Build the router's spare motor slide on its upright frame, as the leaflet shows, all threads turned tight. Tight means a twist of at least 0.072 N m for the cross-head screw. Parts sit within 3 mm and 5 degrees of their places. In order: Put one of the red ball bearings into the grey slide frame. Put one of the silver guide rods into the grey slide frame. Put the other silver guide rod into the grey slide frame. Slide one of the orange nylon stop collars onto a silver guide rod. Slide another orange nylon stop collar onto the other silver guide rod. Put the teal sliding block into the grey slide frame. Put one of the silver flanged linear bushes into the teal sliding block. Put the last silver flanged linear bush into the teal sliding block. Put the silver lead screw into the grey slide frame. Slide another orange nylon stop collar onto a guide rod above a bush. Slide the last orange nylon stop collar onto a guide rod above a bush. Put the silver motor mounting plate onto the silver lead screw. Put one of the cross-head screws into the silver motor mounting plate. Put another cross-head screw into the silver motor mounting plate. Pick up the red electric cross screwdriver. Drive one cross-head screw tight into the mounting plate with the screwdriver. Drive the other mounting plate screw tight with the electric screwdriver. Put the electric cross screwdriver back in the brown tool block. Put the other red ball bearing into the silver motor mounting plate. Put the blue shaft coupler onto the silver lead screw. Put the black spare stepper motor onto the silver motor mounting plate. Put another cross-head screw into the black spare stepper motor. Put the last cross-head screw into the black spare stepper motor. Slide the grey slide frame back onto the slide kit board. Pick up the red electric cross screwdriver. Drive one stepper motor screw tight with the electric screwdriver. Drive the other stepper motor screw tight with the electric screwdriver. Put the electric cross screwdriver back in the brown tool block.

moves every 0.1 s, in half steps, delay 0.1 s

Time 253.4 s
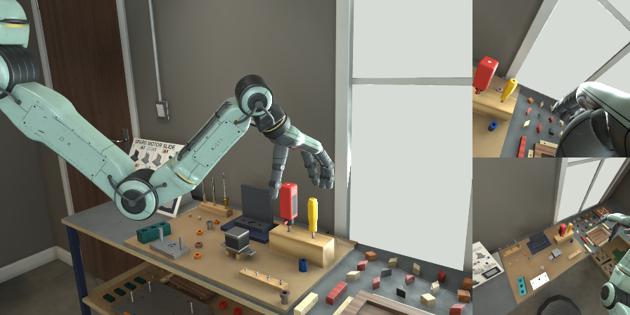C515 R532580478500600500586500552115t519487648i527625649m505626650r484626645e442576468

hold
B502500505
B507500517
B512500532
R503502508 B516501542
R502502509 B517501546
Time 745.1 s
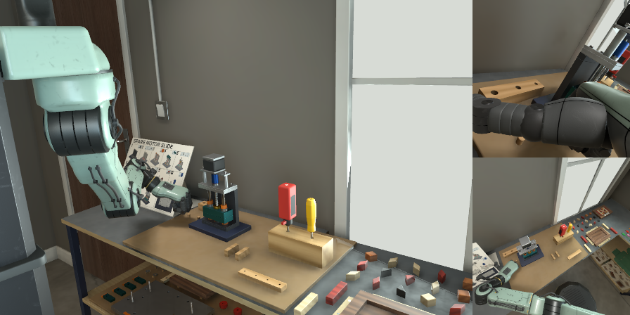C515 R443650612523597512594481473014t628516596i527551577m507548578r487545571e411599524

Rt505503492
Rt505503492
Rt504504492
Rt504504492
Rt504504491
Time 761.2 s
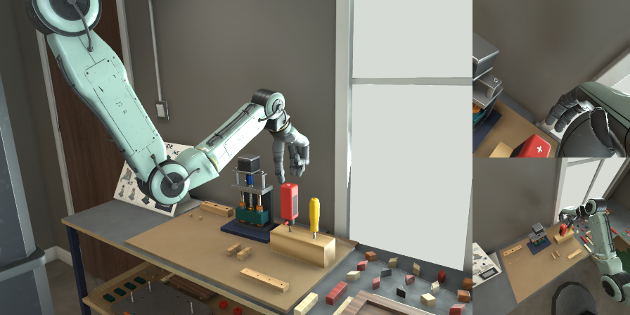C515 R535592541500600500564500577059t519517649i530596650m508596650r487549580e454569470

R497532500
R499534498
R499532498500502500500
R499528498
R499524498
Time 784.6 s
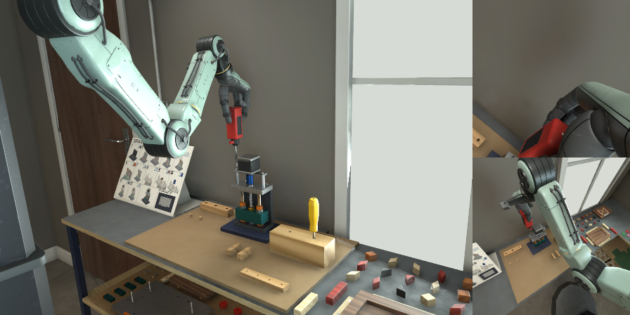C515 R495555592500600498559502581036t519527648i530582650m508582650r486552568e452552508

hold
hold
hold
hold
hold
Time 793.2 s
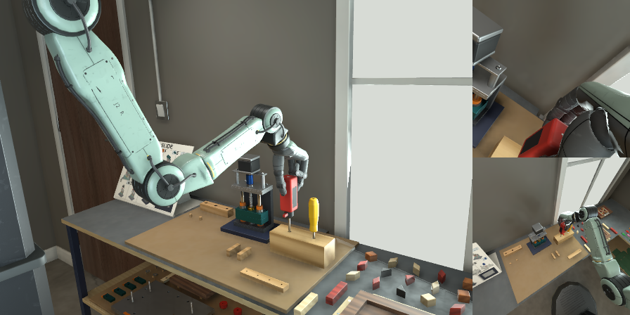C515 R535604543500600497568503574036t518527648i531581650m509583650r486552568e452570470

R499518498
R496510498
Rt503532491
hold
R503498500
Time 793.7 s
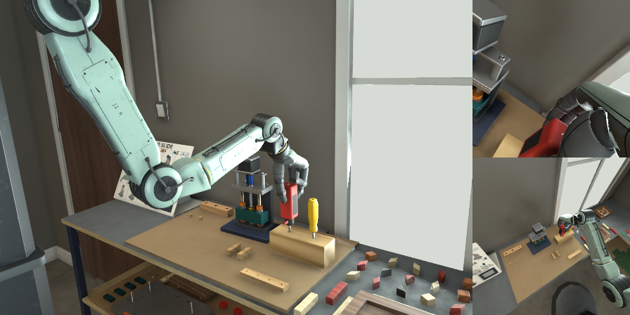C515 R535609543500600497568502573036t517527648i531581650m509583650r486552568e450571469

hold
R499498498t502524494i498489497m499488496
Rt501508499i499496499m500496499
Rt500499500i501500500m500501500
Ri501501500
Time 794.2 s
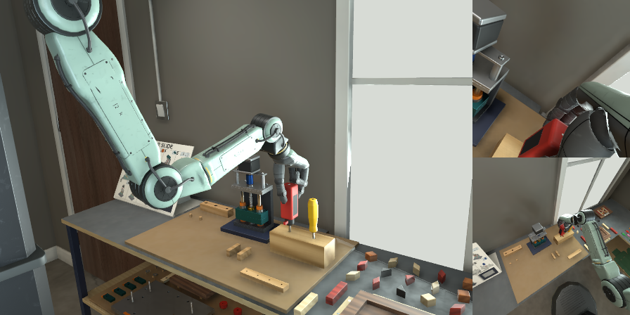C515 R535609543500600497568502573038t517526649i531582650m509584650r486552568e450571469

Ri500501500m500501500
Rt500500499i500501500m500501500
R500500500t500498500i500503500m500503500
Rt501494500i500507500m500506500r500499503
Rt502493500i499509500m499508500r500499506
Rt502495500m499505500r500499506
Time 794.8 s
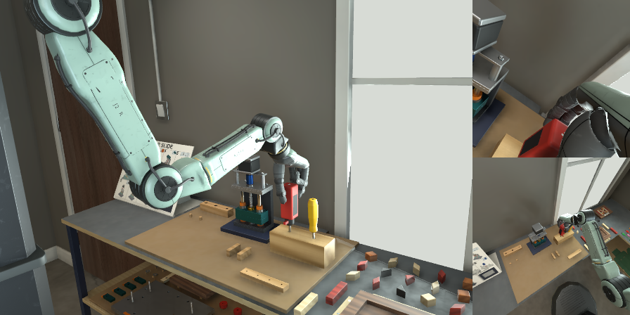C515 R535609543500600497568502573049t518521648i531589650m509590650r487551569e450571469

Rt501498500r500499506
Ri500501500r500499505
Rt500501500r500498505
Rr500499503
hold
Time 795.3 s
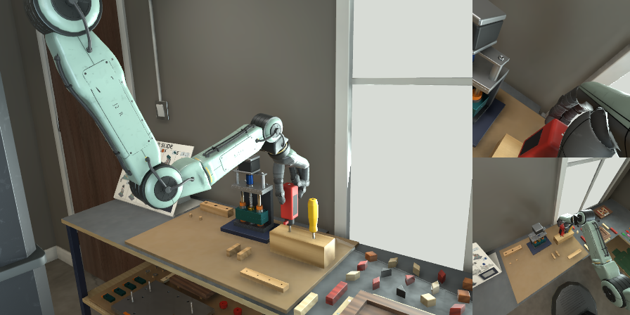C515 R535609543500600497568502573056t519518648i530593650m508594650r487548579e450571469

hold
R500488500
R500472500
R496448498
R486432495
R462434486
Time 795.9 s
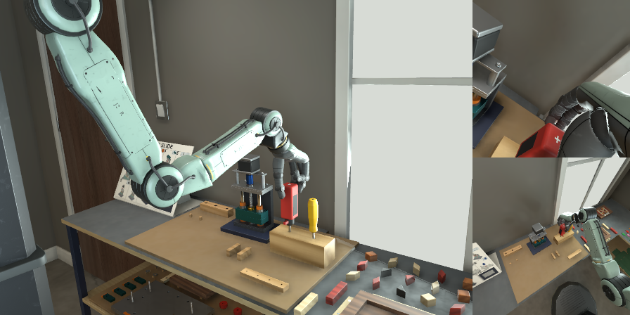C515 R534601542500600498568501573055t519519648i530593650m508594650r487549579e451570470

R436448476
R421462469
R415472467
R412478467
R412480467
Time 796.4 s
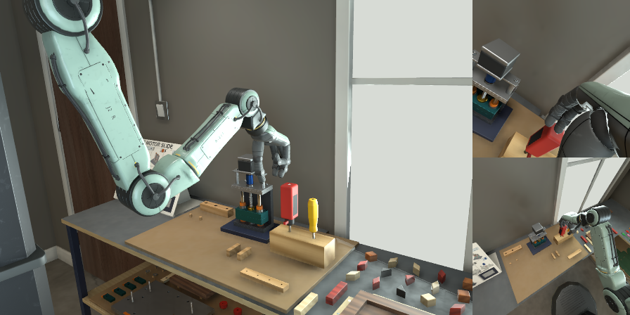C515 R515589535501600498568501573055t519519648i530593650m508594650r487549579e439575463

R412480467
R415480467
R419480469
R425482471
R446488478
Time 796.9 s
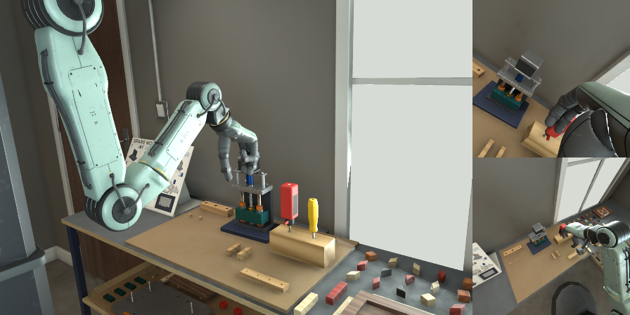C515 R494583527501600498568501573055t519519648i530593650m508594650r487549579e428577454

R468494487
R486498495
hold
R500500500
hold
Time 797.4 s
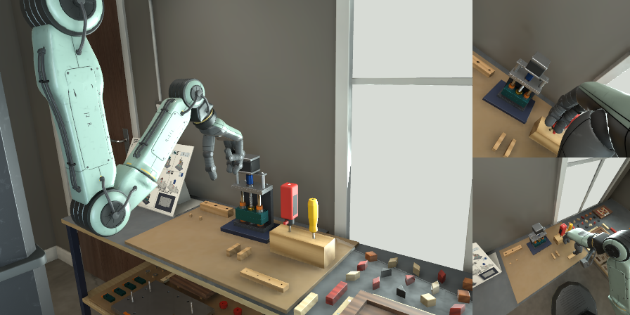C515 R486581524500600497568502573055t519519648i530593650m508594650r487549579e424577450

hold
hold
hold
hold
hold
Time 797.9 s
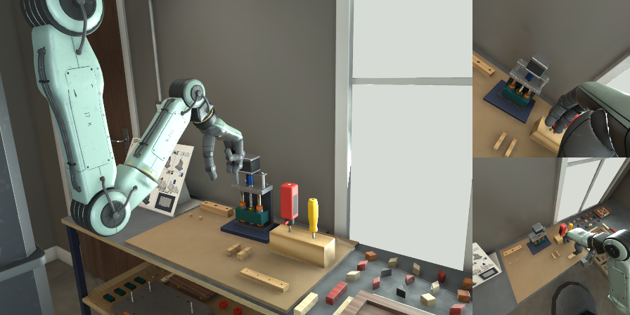C515 R486581524500600497568502573055t519519648i530593650m508594650r487549579e424577451

hold
hold
hold
hold
hold
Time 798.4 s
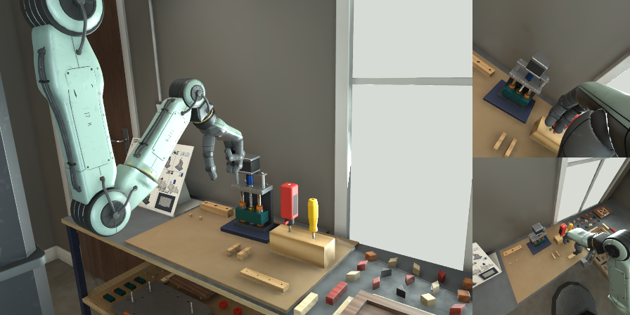C515 R486581524500600497568502573055t519519648i530593650m508594650r487549579e424577451

done
